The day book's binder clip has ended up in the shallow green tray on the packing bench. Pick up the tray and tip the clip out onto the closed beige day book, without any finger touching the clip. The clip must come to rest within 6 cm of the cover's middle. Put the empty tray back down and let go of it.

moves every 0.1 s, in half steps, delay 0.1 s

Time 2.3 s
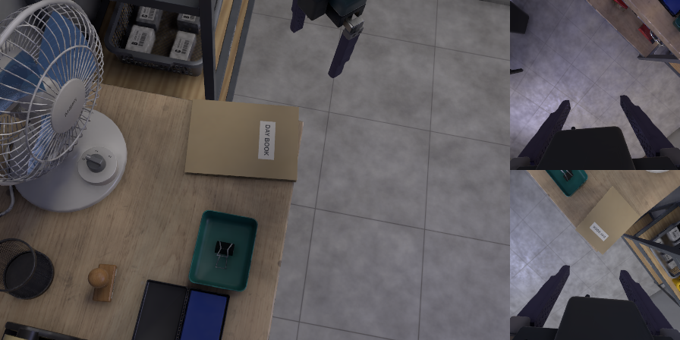C568 R528653356500600500443500582080e555599405 L592632232500600500444500583080e648571236

hold
R497502494498504502500
R490508485496508504493
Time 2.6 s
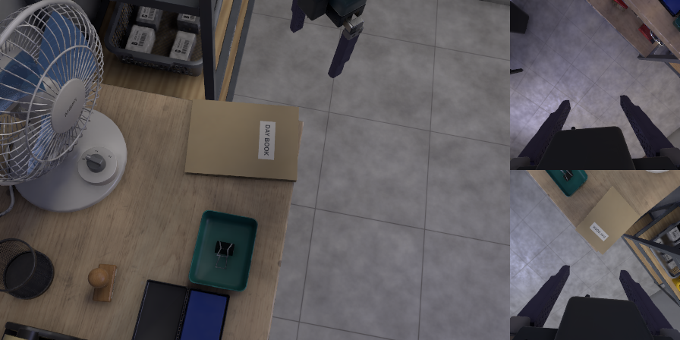C568 R528653356500600500444500583080e555599405 L593632232500600500444500583080e648571236

R483514474495514509500
R476518460493520513490
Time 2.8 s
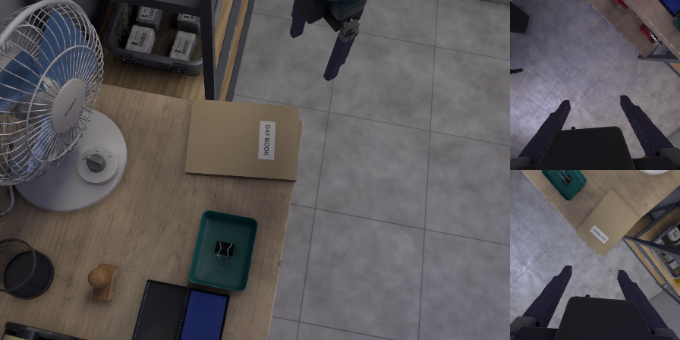C568 R527654354498600498447500585073e555600404 L593632232500600500444500583080e648571236

R471520453492526515500
R466524449490528517488
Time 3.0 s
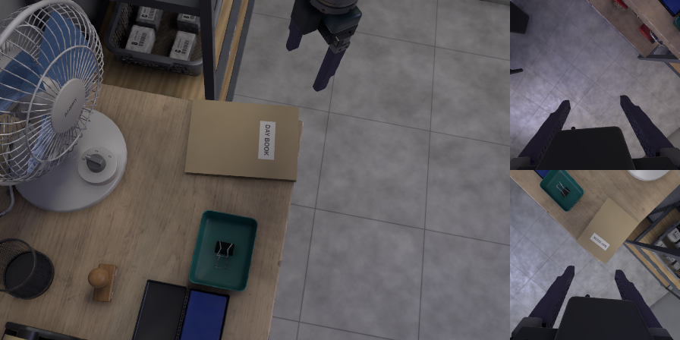C568 R524656349493600496454500589063e556602401 L593632232500600500444500583080e648571236

R466524449490528519500
R466524449490530519487
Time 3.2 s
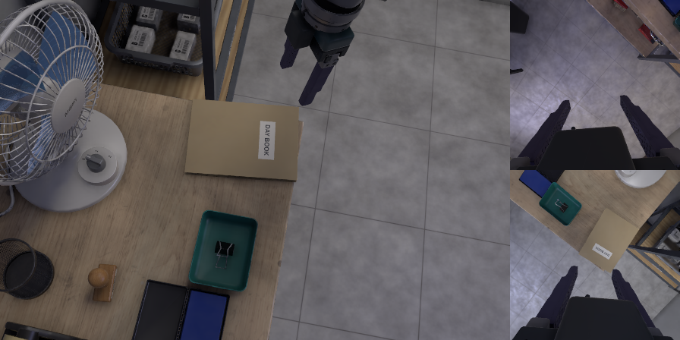C568 R521659344486599494464501593052e557604397 L592632232500600500444500583080e648571236

R464522448488530519500
R464524448488530519487
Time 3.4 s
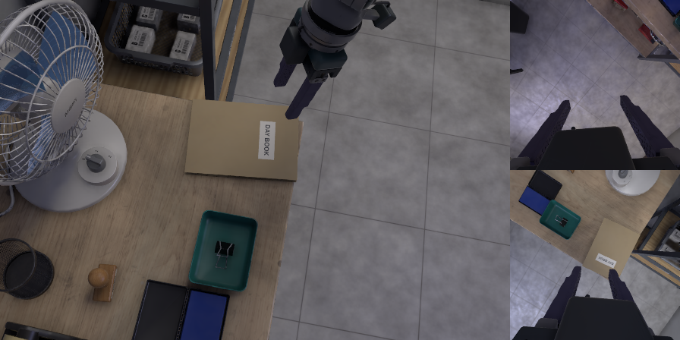C568 R517661339478597492474502597041e558606392 L592632232500600500444500583080e648571236

R466524449490528517500
R466522449490528517494
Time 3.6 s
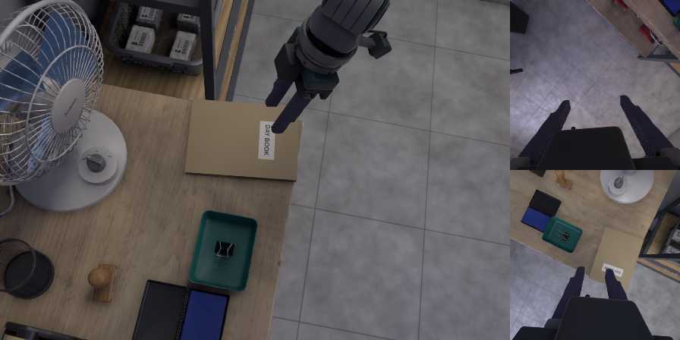C568 R513664333471595491485504599031e559608387 L593632232500600500444500583080e648571236

R466522449490530519500
R466522449490530519500
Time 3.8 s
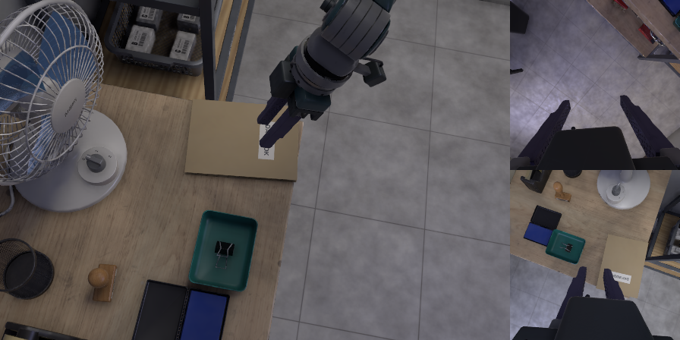C568 R510666328464593491495507600027e560610381 L592632232500600500444500583080e648571236

R467522453490528517500
R469520457490526517500
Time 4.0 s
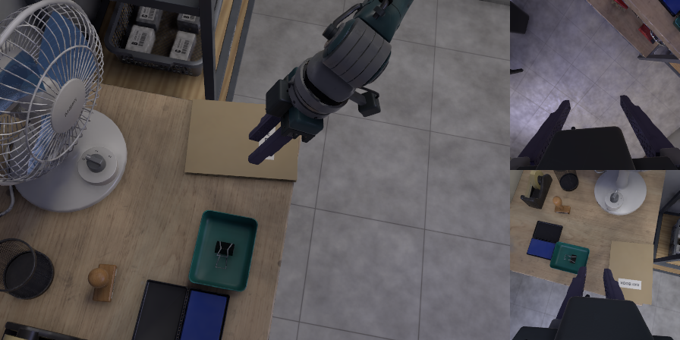C568 R506669322457590493505511599027e561610375 L593632232500600500444500583080e648571236

R476516466491520513500
R483512474493514511500
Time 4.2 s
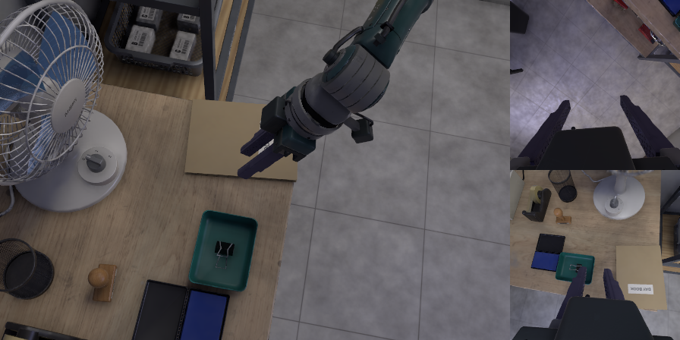C568 R503671318452587494514514598027e562610369 L592632232500600500444500583080e648571236

R488506485497510506500
hold
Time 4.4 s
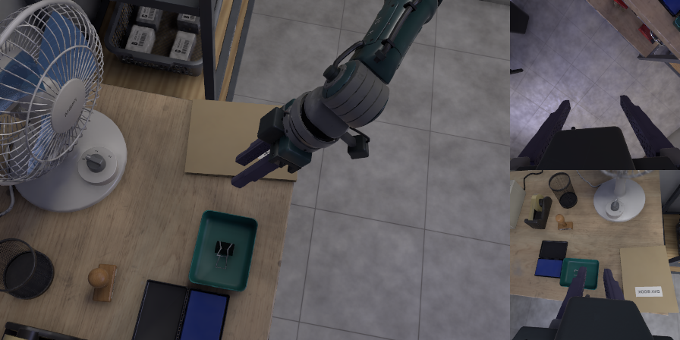C568 R501672316448585494518517597027e562610365 L592632232500600500444500583080e648571236

hold
hold
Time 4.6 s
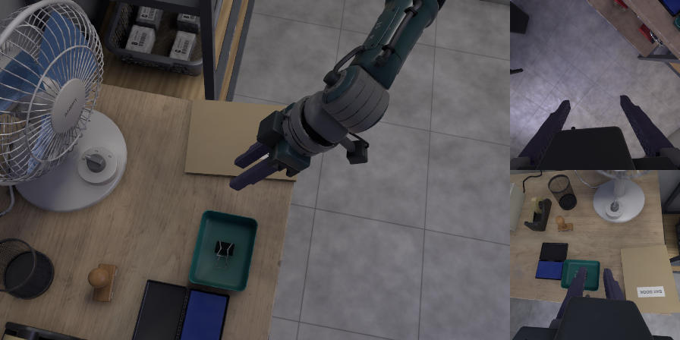C568 R501672315448585495519517597027e562610364 L592632232500600500444500583080e648571236

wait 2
R500504500 L500504500
R500514500e498514502 L500514500e500514500
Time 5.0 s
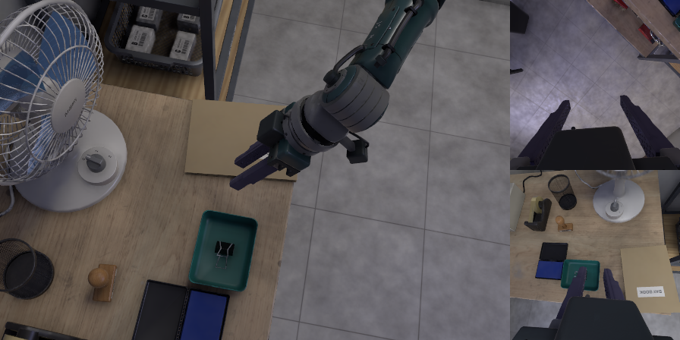C568 R501672315448585495519517597027e562610364 L593632232500600500444500583080e648571236

R500528498e498530502 L500528500e500530500
R500542500e500542502 L500542500e500542500
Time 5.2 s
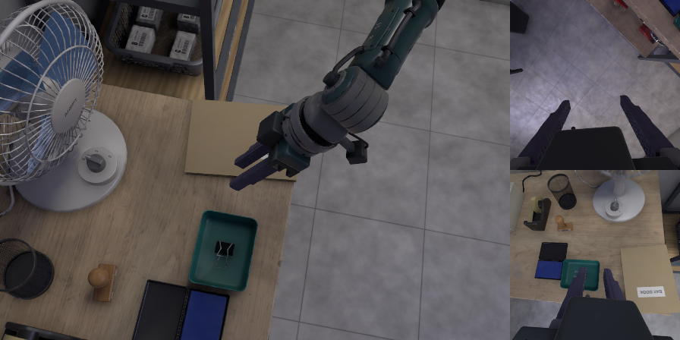C568 R501673315448585495519517597027e562610364 L592633232500600500444500583080e648572236

R500550500e500544500 L500550500e500546500
R500554500e500544500 L500554500e500548500
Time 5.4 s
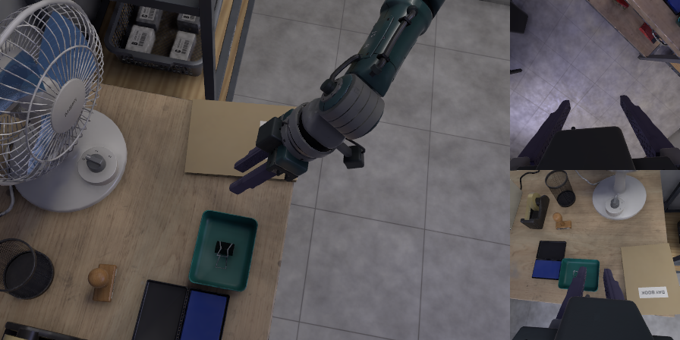C568 R501678315448585495519517597027e562615364 L592638232500600500444500583080e648576236

R500550500e500544500 L500550500e500546500
R500544500e502544500 L500544500e500544500
